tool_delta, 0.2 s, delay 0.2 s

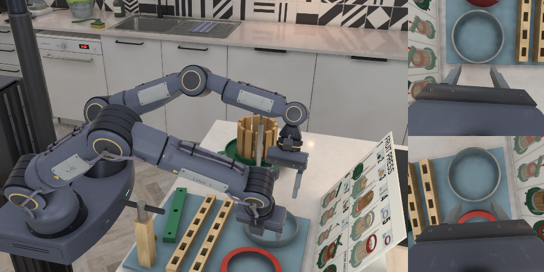R 142 715 779, 17 91 39, 92 0 -40, 68. L 213 711 943, -17 91 -38, -92 0 40, 68. Base. Camera 789, -1 49 87, 100 1 0

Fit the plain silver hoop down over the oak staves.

R499500502 L497499505500500500500 B500500500
